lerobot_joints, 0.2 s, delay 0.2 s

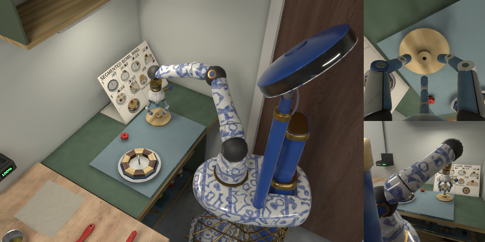R joints 75 57 59 78 -49 72 -115, 465 -373 76, 0 0 -100, -21 98 0, 62, tips 0 -39 147, 33 20 147, -33 19 147. Torso joints 537. Base. Camera 161 1000 1380, 9 -70 -70, -99 -12 -1
{"j1.pos": 75.2, "j2.pos": 56.8, "j3.pos": 59.0, "j4.pos": 78.3, "j5.pos": -49.0, "j6.pos": 71.9, "j7.pos": -115.1, "grip.pos": 43, "thumb_x.pos": 0.0, "thumb_y.pos": -39.0, "thumb_z.pos": 146.5, "index_x.pos": 33.4, "index_y.pos": 19.5, "index_z.pos": 146.8, "middle_x.pos": -33.5, "middle_y.pos": 19.2, "middle_z.pos": 146.6, "t1.pos": 536.6, "forward.pos": 0.0, "left.pos": 0.0, "turn_left.pos": 0.0}

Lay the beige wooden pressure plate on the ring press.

{"j1.pos": 75.0, "j2.pos": 58.2, "j3.pos": 57.8, "j4.pos": 78.7, "j5.pos": -49.9, "j6.pos": 70.1, "j7.pos": -114.9, "grip.pos": 36, "thumb_x.pos": 0.0, "thumb_y.pos": -34.0, "thumb_z.pos": 146.5, "index_x.pos": 28.4, "index_y.pos": 16.5, "index_z.pos": 146.8, "middle_x.pos": -29.5, "middle_y.pos": 17.2, "middle_z.pos": 146.6, "t1.pos": 536.6, "forward.pos": 0.1, "left.pos": -0.1, "turn_left.pos": 0.0}
